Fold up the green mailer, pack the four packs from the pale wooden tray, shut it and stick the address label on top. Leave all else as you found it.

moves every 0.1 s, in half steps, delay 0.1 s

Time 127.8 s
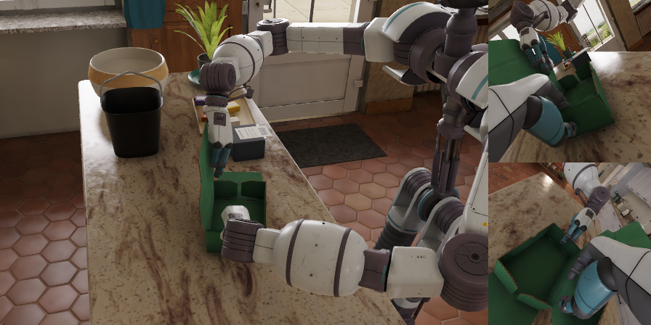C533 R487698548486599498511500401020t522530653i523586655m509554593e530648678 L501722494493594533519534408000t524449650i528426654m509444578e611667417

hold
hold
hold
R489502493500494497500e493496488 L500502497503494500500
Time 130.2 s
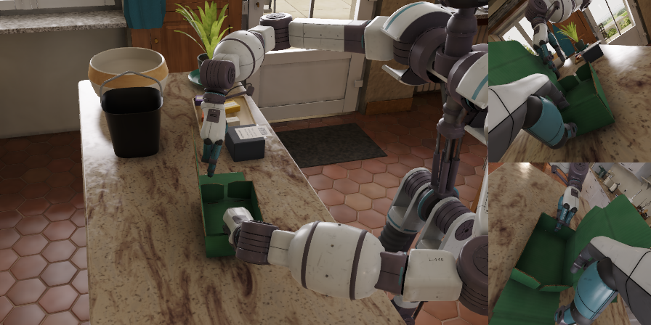C533 R485700557495600505485504401054t521507653i521609655m509554593e533645683 L501722491487594532534535412000t523450650i528423655m509444578e618665413

R517504548505538493500 L500490500t500503500i500498500
R517504548505538493500t500496500 L500466500t500512501i499493499m500501504
R520506548505538493500 L500436500499500498500t499519502i495488499m500501507
R519504546505538493500 L500410500t499516502i496491500m500500507e497456487
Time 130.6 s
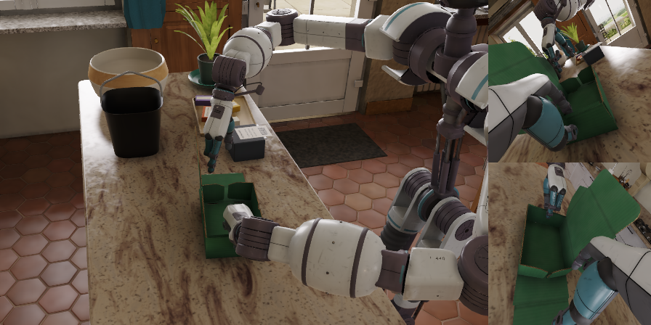C533 R488701567502600509458509410068t521497653i521618655m509554593e539643692 L501717491487594532534535412006t523458651i528419654m509444581e618664412

R517504548505538493500 L501404507497502500500t499507502i496498501m500500507e491450489
R517506548507538492500 L496434531488508497500t499504501i497498501m500500507e465456504
R518506549507538492500 L492472557477516493500t499506501i497495500m500501506e435462521
R516508549507538492500 L487498574471520490500t499510500i498491499e415466534
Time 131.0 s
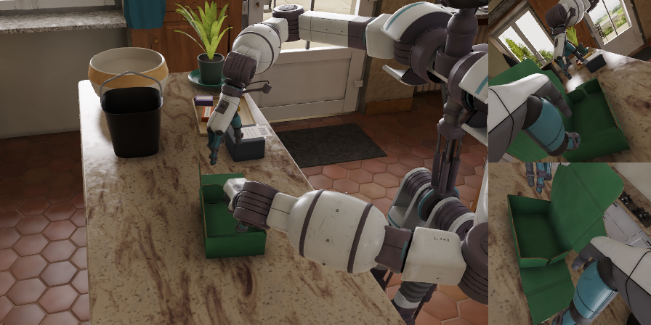C533 R493702577510599511436515425068t521497653i521618655m509554593e544642698 L501701495490596527531529409021t522470653i523412655m509445590e615655411

R514508550505538493500 L484504576470520491500t500511500i499490500e413466541
R516504549505536493500 L486508575469520494500i500494500e413468548
R520502548505536493500 L491520569471518495500t500504500m500500501e418474552
R520506548507538492500 L496554547481512495500e444502539
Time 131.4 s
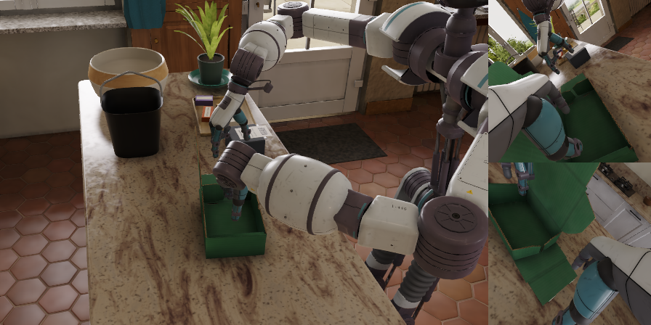C533 R497703589519598510417521448068t521497653i521618655m509554593e551640705 L499704511499600504516504401038t521482653i522402655m509445592e593647422

R519510546507538492500 L499582521490506497500e476528524
R514536537505530493500 L500600503e496544514
R510558525503522498500 L499592498e501542512
R507572512503512498500 L500578500e502536509
